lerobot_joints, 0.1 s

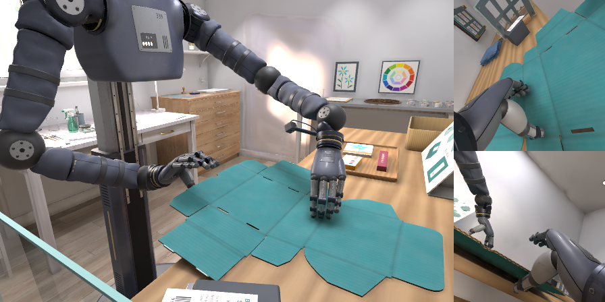R joints -1 27 -76 92 -106 -85 118, 359 -87 921, 94 -2 -33, 33 -1 94, 96, tips 15 -11 123, 21 104 125, 4 104 125, -13 104 122, -28 103 103. L joints 51 18 -67 56 86 -51 -57, 590 52 866, 0 -1 -100, -24 97 -1, 84, tips 15 4 124, 21 -96 125, 5 -95 124, -12 -97 122, -28 -96 107. Torso joints 835. Base. Camera 755 -584 1195, -54 79 -29, 83 56 -2
{"right_j1.pos": -1.3, "right_j2.pos": 27.4, "right_j3.pos": -75.6, "right_j4.pos": 92.2, "right_j5.pos": -106.0, "right_j6.pos": -85.3, "right_j7.pos": 117.9, "right_grip.pos": 100, "right_thumb_x.pos": 15.1, "right_thumb_y.pos": -10.7, "right_thumb_z.pos": 123.2, "right_index_x.pos": 21.2, "right_index_y.pos": 103.5, "right_index_z.pos": 124.9, "right_middle_x.pos": 3.9, "right_middle_y.pos": 103.7, "right_middle_z.pos": 125.3, "right_ring_x.pos": -12.6, "right_ring_y.pos": 104.3, "right_ring_z.pos": 121.8, "right_little_x.pos": -27.6, "right_little_y.pos": 102.6, "right_little_z.pos": 103.2, "left_j1.pos": 51.3, "left_j2.pos": 18.4, "left_j3.pos": -67.0, "left_j4.pos": 55.7, "left_j5.pos": 86.3, "left_j6.pos": -51.5, "left_j7.pos": -56.6, "left_grip.pos": 88, "left_thumb_x.pos": 14.9, "left_thumb_y.pos": 3.8, "left_thumb_z.pos": 124.0, "left_index_x.pos": 21.0, "left_index_y.pos": -96.2, "left_index_z.pos": 125.3, "left_middle_x.pos": 4.7, "left_middle_y.pos": -94.9, "left_middle_z.pos": 124.1, "left_ring_x.pos": -12.4, "left_ring_y.pos": -96.8, "left_ring_z.pos": 121.7, "left_little_x.pos": -27.5, "left_little_y.pos": -96.1, "left_little_z.pos": 106.5, "t1.pos": 835.2, "forward.pos": 0.0, "left.pos": 0.0, "turn_left.pos": 0.0}

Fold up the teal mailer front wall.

{"right_j1.pos": -0.6, "right_j2.pos": 31.7, "right_j3.pos": -73.5, "right_j4.pos": 107.7, "right_j5.pos": -95.6, "right_j6.pos": -78.3, "right_j7.pos": 105.6, "right_grip.pos": 100, "right_thumb_x.pos": 14.7, "right_thumb_y.pos": -10.3, "right_thumb_z.pos": 123.3, "right_index_x.pos": 21.1, "right_index_y.pos": 103.1, "right_index_z.pos": 124.6, "right_middle_x.pos": 4.0, "right_middle_y.pos": 104.2, "right_middle_z.pos": 125.1, "right_ring_x.pos": -12.5, "right_ring_y.pos": 103.8, "right_ring_z.pos": 121.7, "right_little_x.pos": -27.6, "right_little_y.pos": 102.7, "right_little_z.pos": 103.2, "left_j1.pos": 50.9, "left_j2.pos": 17.8, "left_j3.pos": -67.1, "left_j4.pos": 54.0, "left_j5.pos": 86.6, "left_j6.pos": -51.5, "left_j7.pos": -57.8, "left_grip.pos": 88, "left_thumb_x.pos": 14.9, "left_thumb_y.pos": 3.2, "left_thumb_z.pos": 124.1, "left_index_x.pos": 21.0, "left_index_y.pos": -96.4, "left_index_z.pos": 125.2, "left_middle_x.pos": 3.7, "left_middle_y.pos": -97.9, "left_middle_z.pos": 126.1, "left_ring_x.pos": -12.4, "left_ring_y.pos": -97.3, "left_ring_z.pos": 121.6, "left_little_x.pos": -27.7, "left_little_y.pos": -97.0, "left_little_z.pos": 106.4, "t1.pos": 834.1, "forward.pos": 0.1, "left.pos": 0.0, "turn_left.pos": 0.0}
